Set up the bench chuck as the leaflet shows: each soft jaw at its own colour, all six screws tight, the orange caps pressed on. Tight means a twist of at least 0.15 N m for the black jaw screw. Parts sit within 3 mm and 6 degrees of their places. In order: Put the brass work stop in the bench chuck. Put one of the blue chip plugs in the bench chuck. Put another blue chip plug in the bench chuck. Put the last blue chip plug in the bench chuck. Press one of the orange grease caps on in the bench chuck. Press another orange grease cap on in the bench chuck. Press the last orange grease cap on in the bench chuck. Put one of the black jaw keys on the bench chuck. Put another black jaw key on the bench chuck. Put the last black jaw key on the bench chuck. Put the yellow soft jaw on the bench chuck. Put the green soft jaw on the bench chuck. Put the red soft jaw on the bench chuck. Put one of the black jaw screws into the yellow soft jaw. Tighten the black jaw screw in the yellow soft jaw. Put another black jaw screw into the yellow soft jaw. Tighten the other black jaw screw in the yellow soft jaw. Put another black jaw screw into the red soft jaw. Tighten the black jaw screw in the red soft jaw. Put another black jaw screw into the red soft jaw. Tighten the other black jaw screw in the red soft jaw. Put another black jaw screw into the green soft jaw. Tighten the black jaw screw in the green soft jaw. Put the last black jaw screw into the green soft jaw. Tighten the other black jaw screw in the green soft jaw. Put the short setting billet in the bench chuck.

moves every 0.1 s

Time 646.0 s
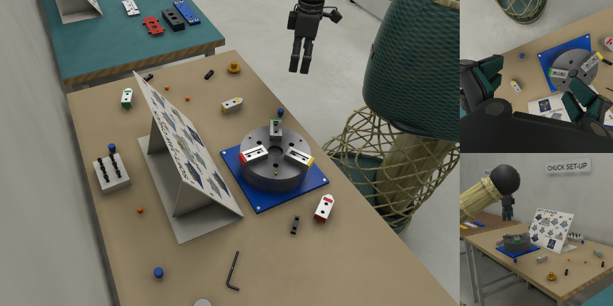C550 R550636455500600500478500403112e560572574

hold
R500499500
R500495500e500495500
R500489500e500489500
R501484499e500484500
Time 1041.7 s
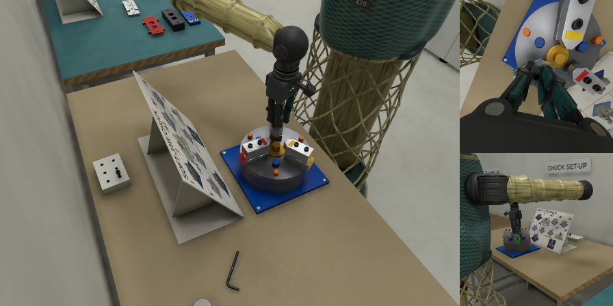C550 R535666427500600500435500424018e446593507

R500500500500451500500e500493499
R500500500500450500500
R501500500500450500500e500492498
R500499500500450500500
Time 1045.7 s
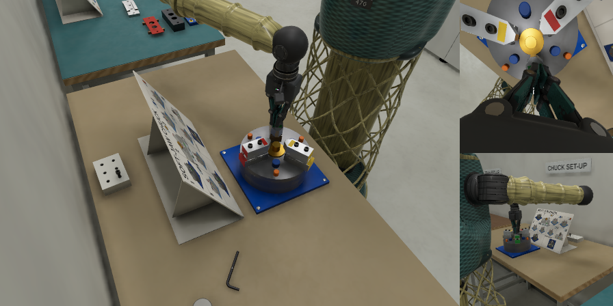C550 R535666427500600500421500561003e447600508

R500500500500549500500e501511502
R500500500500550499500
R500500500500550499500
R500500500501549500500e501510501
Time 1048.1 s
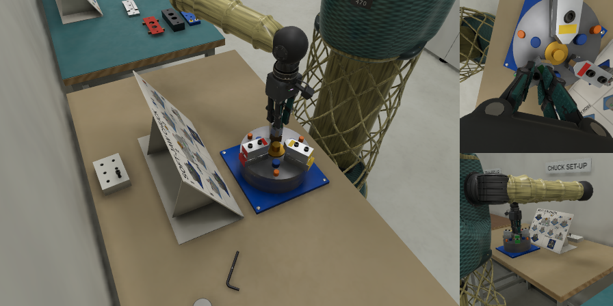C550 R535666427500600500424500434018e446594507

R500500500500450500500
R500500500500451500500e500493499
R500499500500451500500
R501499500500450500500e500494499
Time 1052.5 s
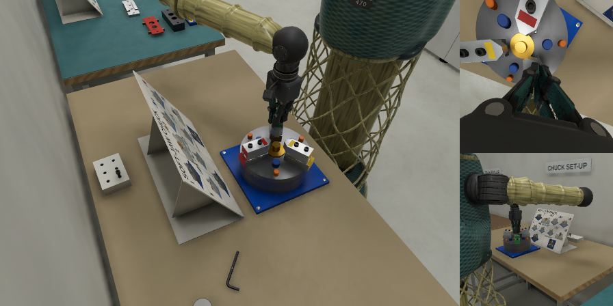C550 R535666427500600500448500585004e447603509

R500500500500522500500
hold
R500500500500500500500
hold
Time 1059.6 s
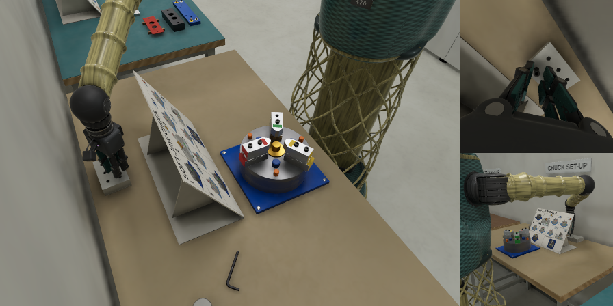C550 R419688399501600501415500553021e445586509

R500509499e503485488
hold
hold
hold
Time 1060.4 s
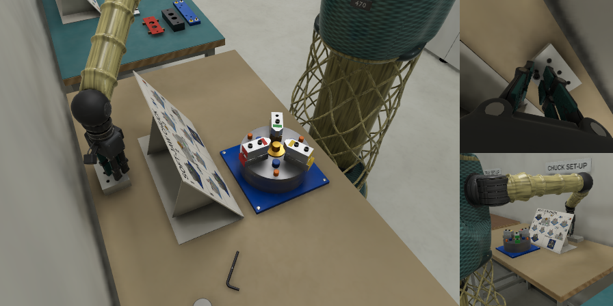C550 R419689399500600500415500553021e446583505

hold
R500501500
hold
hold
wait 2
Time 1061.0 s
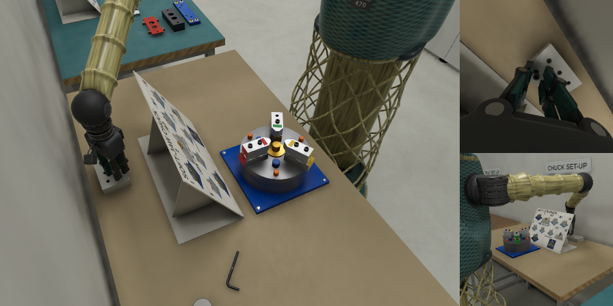C550 R419690399500600500415500553021e446583505

R501499500500501500479
hold
hold
hold
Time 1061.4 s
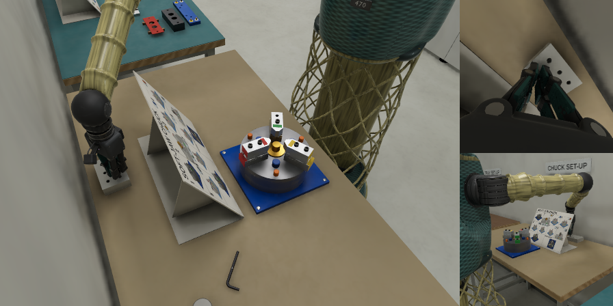C550 R419690399500600500415500553006e446583505

hold
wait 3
R500491500
R500480500
R501464500500499500500
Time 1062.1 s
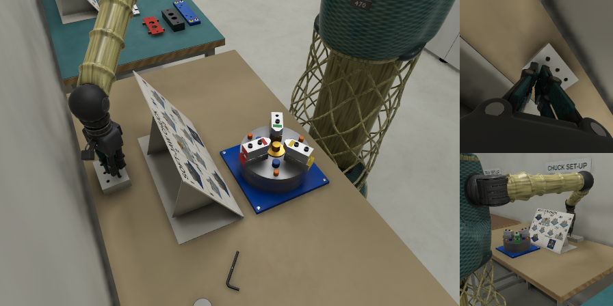C550 R419684399500600500415500553006e446581506

R502451500500497500500
R503440501500493500500
R505434501501488500500
R507431502501484500500
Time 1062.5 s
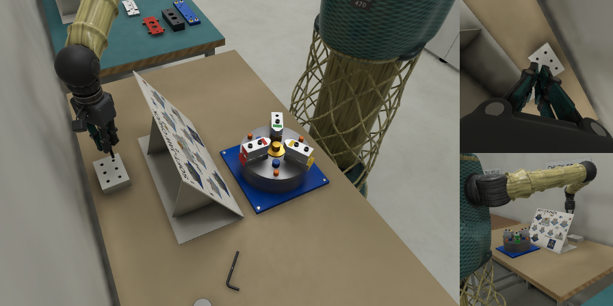C550 R420657399500600500409500541006e445568512

R509431502501481500500e500473513
R513433504501479500500
R518435506501479500500
R525440507501479500500
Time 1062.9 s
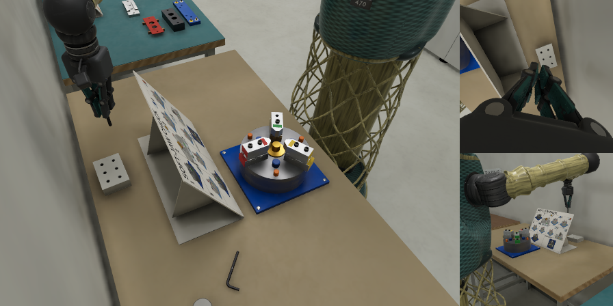C550 R426629402499600500401499512006e445556519

R532447509501479499500
R540462512501479499500
R545477514500479500500
R551493515500479500500
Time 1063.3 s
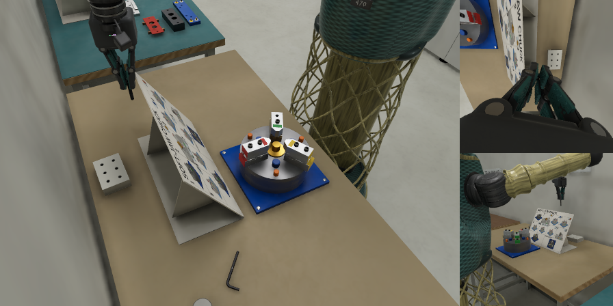C550 R444614407499600499402499480006e446548526

R555506517501479499500e497503513
R559517518501479499500e496508510
R561523518501479499500
R562525519501479499500
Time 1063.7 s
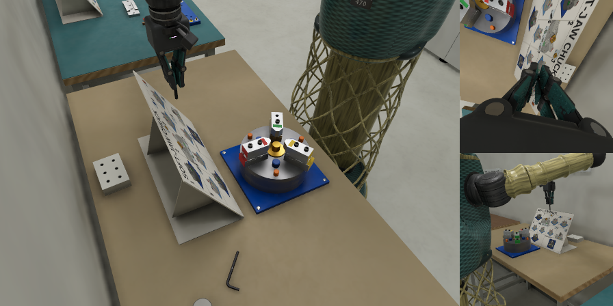C550 R470622415499600500413499450006e444549531

R563525519501479499500
R562525518500479499500
R562525519500478499500e499509492
R562526519500478499500e500509487
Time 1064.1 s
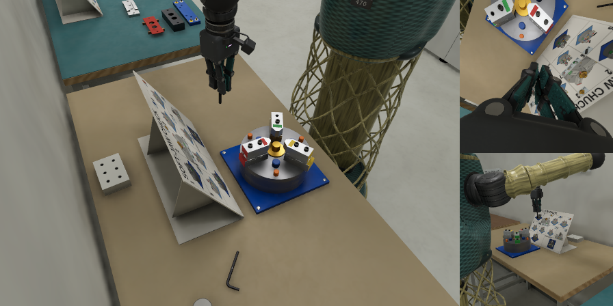C550 R497633423499600500434499425006e444551529

R562526519500479499500e502508481
R562526519501479499500e503508475
R561527518501479499500e504508471
R555526516500480499500e506510469
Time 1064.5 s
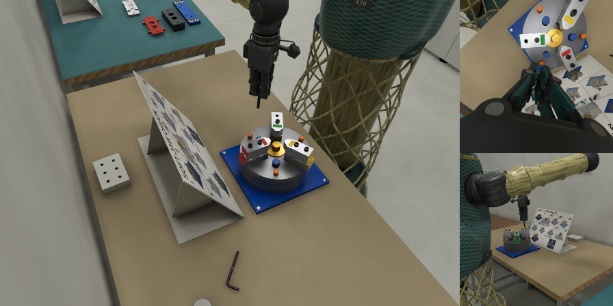C550 R523644430499600500460500408006e445554518

R547525515500482499500
R532520510500487499500
R518515506500492500500
R509508503
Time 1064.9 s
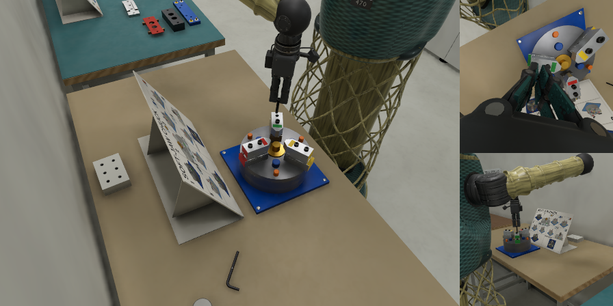C550 R535652434499600500477500403006e448558508

hold
hold
hold
R500501499
R499503498
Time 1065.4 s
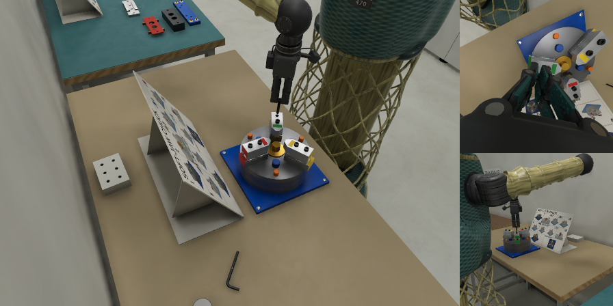C550 R536653434500600500477500403006e448558508

R499505498
R500505499
R501505500
R501505500
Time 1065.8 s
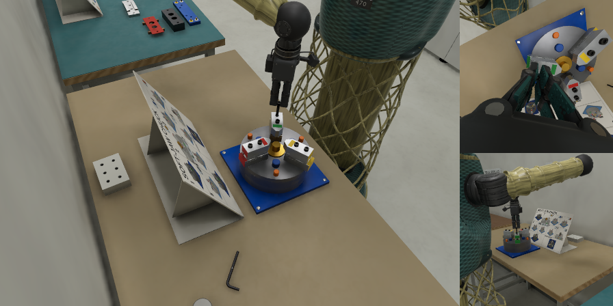C550 R535655434500600500477500403006e448559507

R500505500
R500505500
R500506500
R500506500
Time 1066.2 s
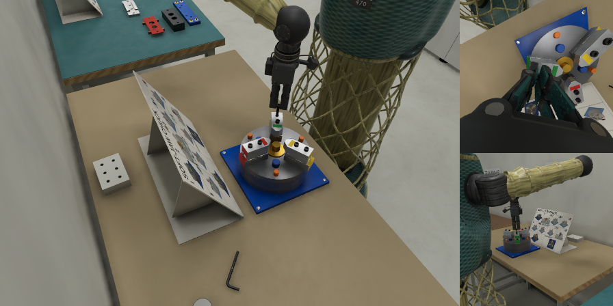C550 R535657434500600500477500403006e448561506

R500505500
R501505500
R501505500
R501505500
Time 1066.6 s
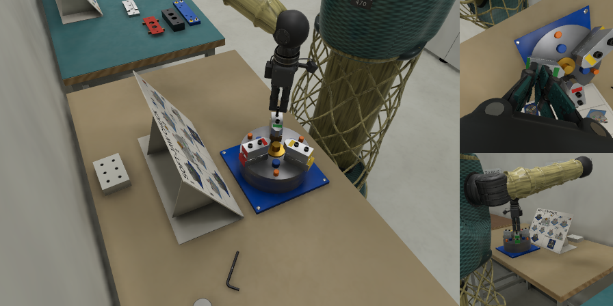C550 R535660434499600500477500403006e448562506

R500505500
R500506500
R500506500
R500505500e500506499
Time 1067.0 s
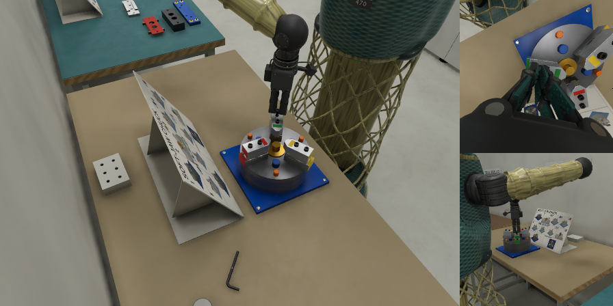C550 R535662434500600500477500403006e448563505

R501505500e500506499
R501505500e500505499
R500505500
hold
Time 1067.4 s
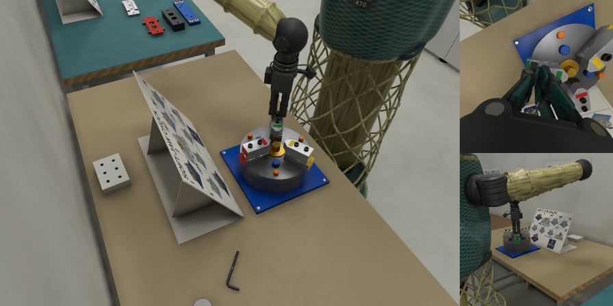C550 R536664434500600500477500403006e447565505

hold
R500502499500511500500
R500502499500522500500
R500502499500526500500
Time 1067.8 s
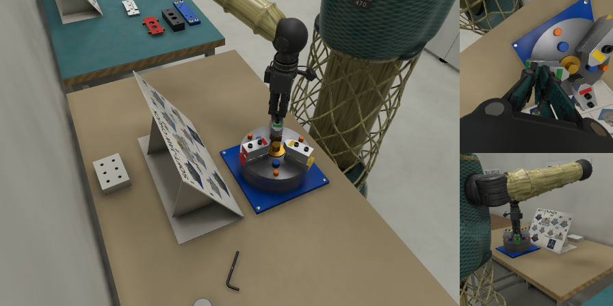C550 R536664434500600500461500408006e448566505

R500502499500524500500
R500502499500515500500
hold
hold
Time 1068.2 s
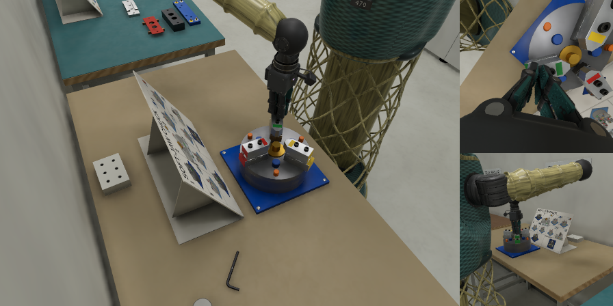C550 R536664434499600500441500419006e448566505

R500500500
hold
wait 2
R500500499500500500514
R500500499500500500511
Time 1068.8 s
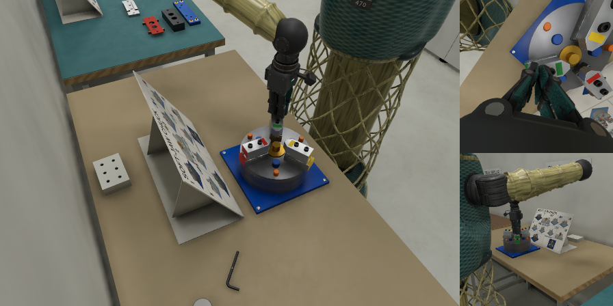C550 R535664434500600500441500419011e447566505

hold
hold
R500500500500499500500
R497500501500491500500
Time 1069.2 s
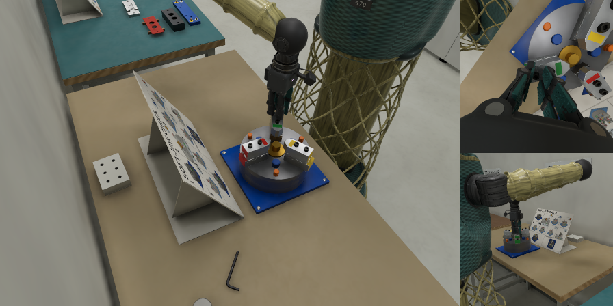C550 R535664434500600500443500418017e447566505

R494500503500480500500
R491500502500472500500
R490499500500469500500e499498507
R493499499500476501500e499499504
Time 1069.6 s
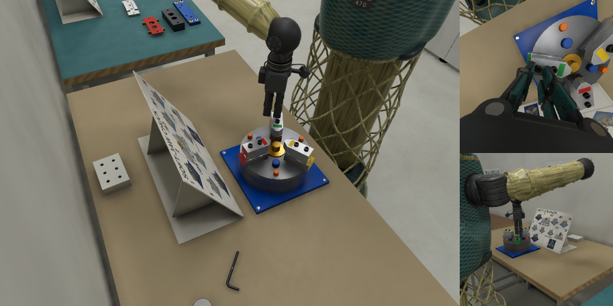C550 R531664435500600500481500402017e447564508

R497500499500486501500e499500502
R499500499
R500499500501499500500
R500499500
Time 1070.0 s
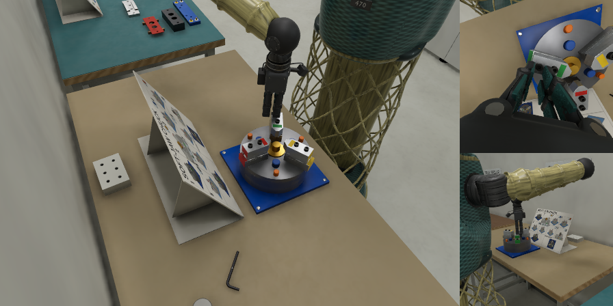C550 R531664435500600501489500401017e446564509

R500500500500500500500
R500500500500501500482
R501500501500510500500
R502500503500522500500
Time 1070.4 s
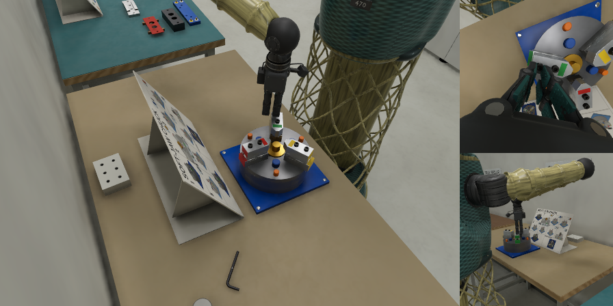C550 R531664435500600501478501402011e446564509

R503500504499534500500
R504500505499544500500e497506505
R505500505500548500500e498508502
R506500504500549499500e499507501
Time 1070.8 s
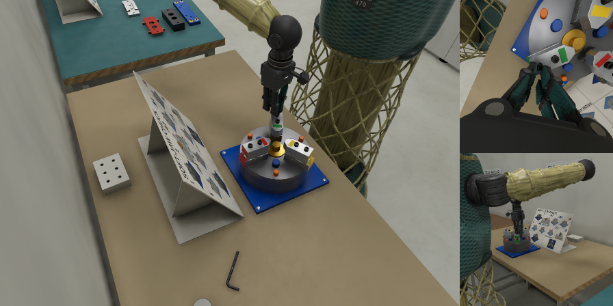C550 R532664438499600501423500436010e446566510

R507500503499549499500e500505500
R508500501499549500500e500507497
R508500500500549500500e500508496
R508500498500548499500e500507496
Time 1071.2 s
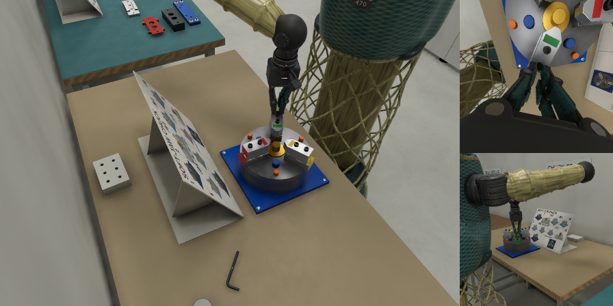C550 R536664439499600501400499505010e446569509

R508500497499549499500e501509496
R507500495499549499500e501509496
R506500494499549500500e501506494
R505500493499549500500e502506493
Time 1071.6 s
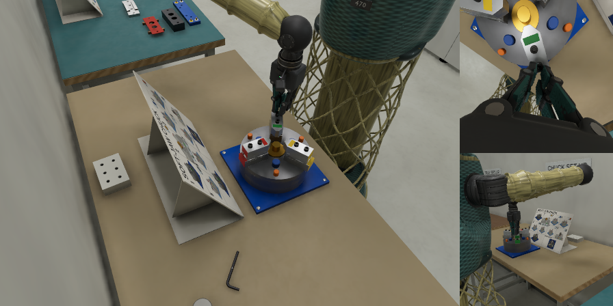C550 R539664438499600501430499571010e446572506

R504500492499550500500e501508495
R503500491499550500500e501508495
R501500492499546500500e501506496
R500500493499537500500e500506499
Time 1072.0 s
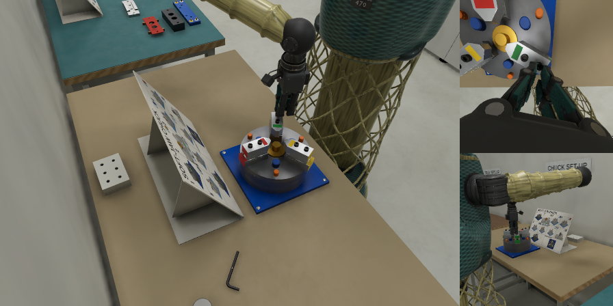C550 R540665435500600501493499600010e447575503

R499500495499525500500
hold
hold
R499500499
hold
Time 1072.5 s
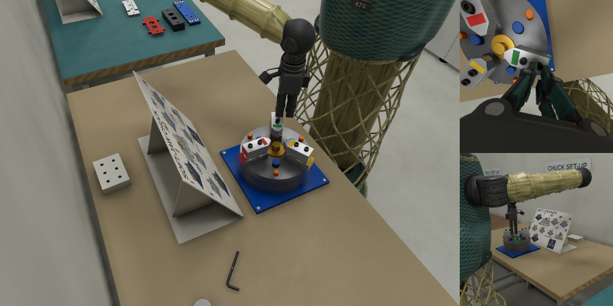C550 R540665434500600500508500600010e447576503

R499500500499495501514
R499501503499484501506
R499501505500470501500
R499500507500458501500e499496504
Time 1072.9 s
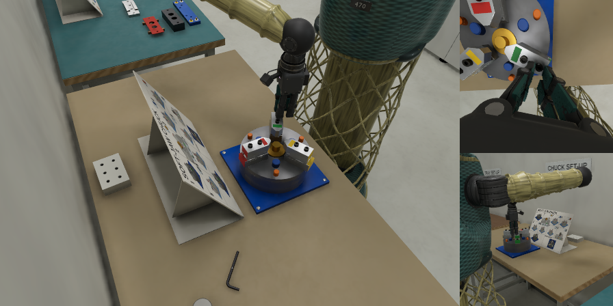C550 R540665435500600500484500599017e447574504

R498499507500452500500e498495507
R496500507500451500500e498494508
R495500506500451500500e498492507
R494500504501451500500e498493506
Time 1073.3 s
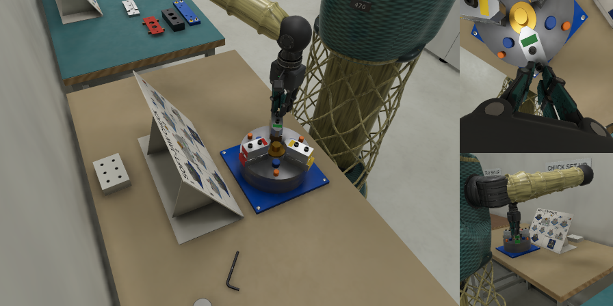C550 R538665438500600500421500561017e446572507

R493499502500451501500e499494506
R493500502500451501500e499495506
R493499501500451500500e500493505
R493499499500452500500e500493504
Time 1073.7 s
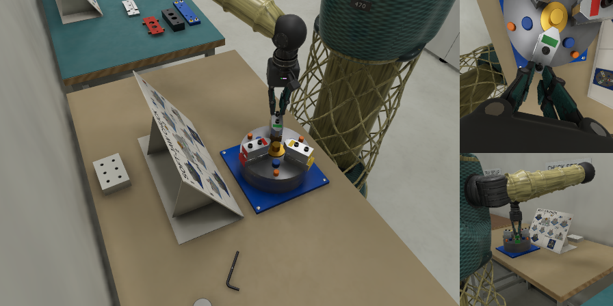C550 R535665439500600500400500491017e446569510

R493500497500452500500e499495505
R493500495501451500500e499495503
R494499495501451501500e500494500
R495499494500451501500e501494498
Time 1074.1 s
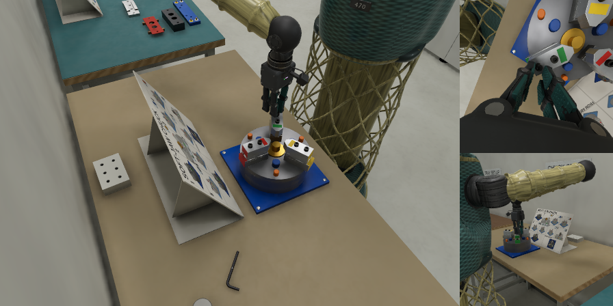C550 R532665437500600500433500426017e446567510

R497500493500452500500e502495496
R498500493500460500500e502496496
R499500495500471500500
R500500497500484500500
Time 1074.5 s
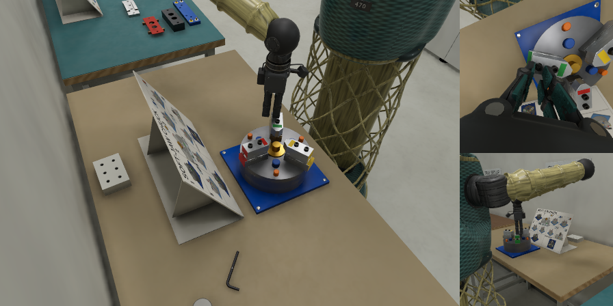C550 R531665435500600500487500401017e446565509

R500499499
hold
hold
R501500502500511500483
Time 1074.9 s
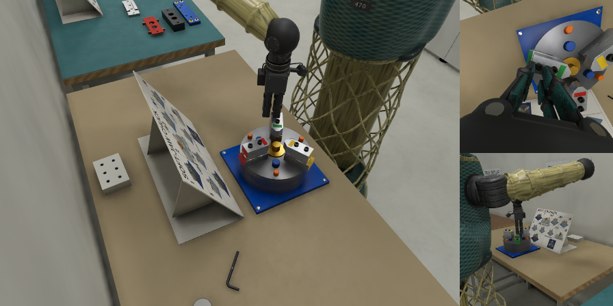C550 R531665434500600500491500400017e446564509

R502500504500523500500
R503500506500535500500e498505504
R503500506500544500500e498507504
R505500506500548500500e499506501
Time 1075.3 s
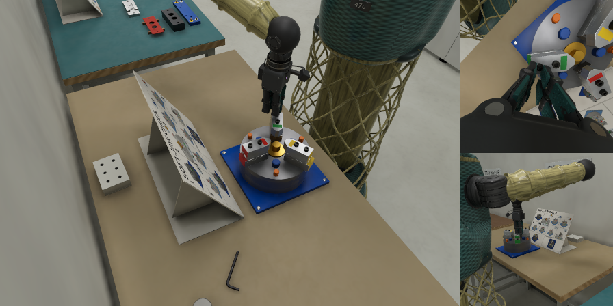C550 R532665437500600500445500417010e446566510

R506500505500549500500e499505500
R507500504500549500500e499505499
R508500503500549499500e499507500
R508500502500549499500e500507498
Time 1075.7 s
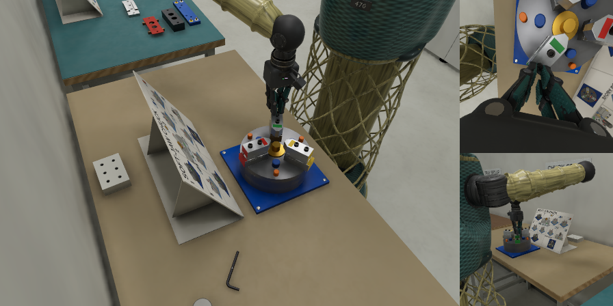C550 R534665439499600500403499477010e446568510

R508500500500549500500e501507494
R508501499500549500500e501508494
R508501497499549499500
R507501496499548499500
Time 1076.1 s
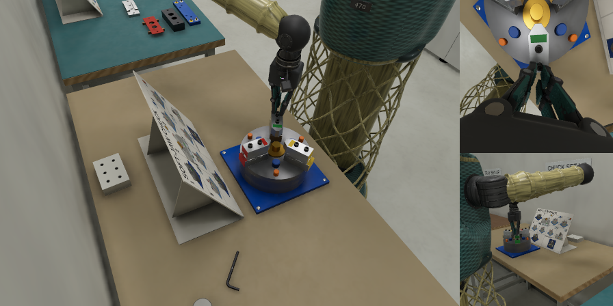C550 R538665438499600500413499550010e446571507

R506501495500548499500e501508494
R505501494500549499500e501510495
R504501493499550500500e501507494
R503501494499546500500e501506495
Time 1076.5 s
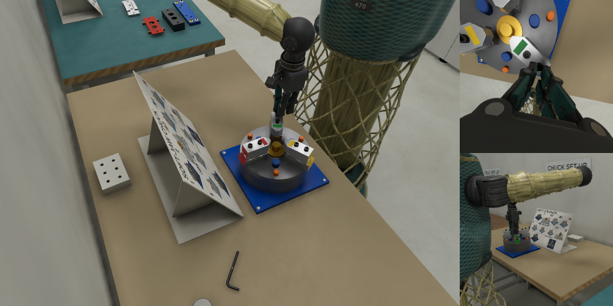C550 R540665436499600500471500596010e447574504

R501501495500536499500e500507499
R501501497500524499500
hold
R500501501500502500500
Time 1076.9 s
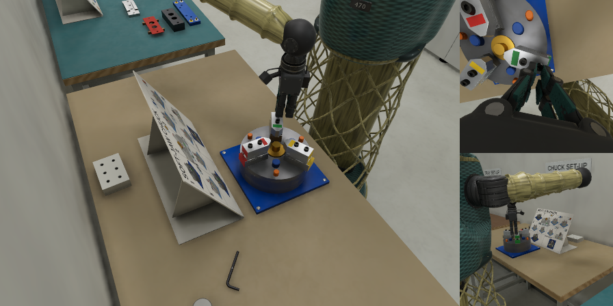C550 R540665434499600500508500600010e447576503

hold
hold
R501501503500489500514
R501501505500476500506
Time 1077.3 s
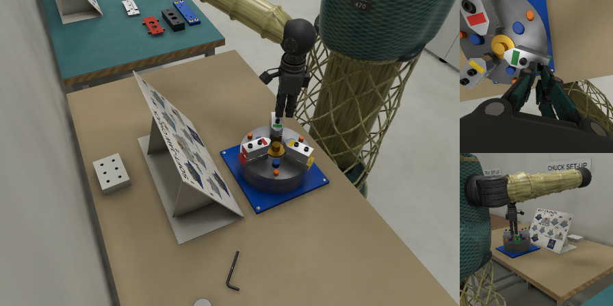C550 R540665434499600500502500600012e447575503

R499501507500463500500e499498505
R498499507500454500500e498496507
R496499507500451500500e499492506
R495499506500451500500e499492507
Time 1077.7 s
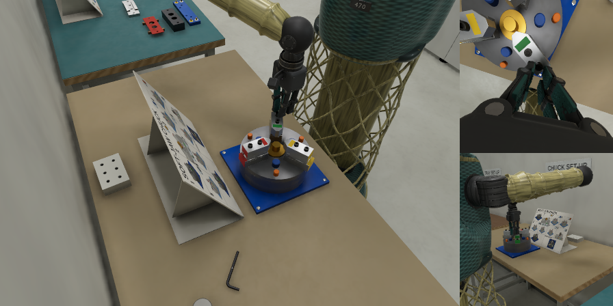C550 R539665437500600500442500581017e446573506

R495500505500451500500e499494507
R494500504501451501500e498495506
R493499502500451501500
R493500501500451500500
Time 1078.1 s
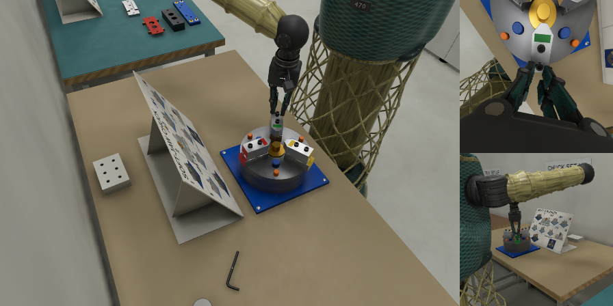C550 R536665439499600500402499519017e446570509

R493499499500451500500e499495506
R492500498501451500500
R492500497501452500500
R494499495500452500500e501494500
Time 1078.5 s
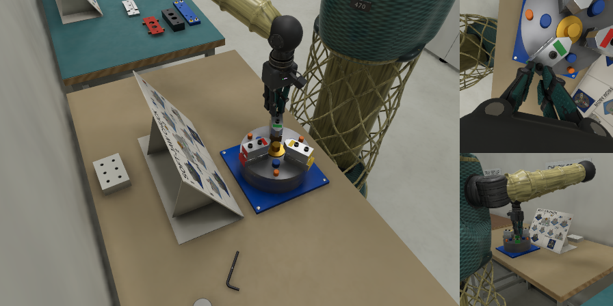C550 R533665438500600500415500447017e446567510

R496500494500451501500e500496499
R496500493500451501500e502495496
R497500493500456500500e501495498
R498499494500465500500e501496498
